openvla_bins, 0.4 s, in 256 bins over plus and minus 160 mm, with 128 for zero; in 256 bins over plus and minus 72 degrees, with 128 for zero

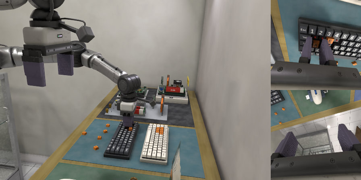R -188 -35 487, -3 95 30, -28 28 -92, 94. L -30 139 928, -3 95 30, -16 29 -94, 20. Base. Camera 452, 3 -95 -30

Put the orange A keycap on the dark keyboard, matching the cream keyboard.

128 128 128 128 128 128 255 128 125 127 128 128 128 28 128 128 128
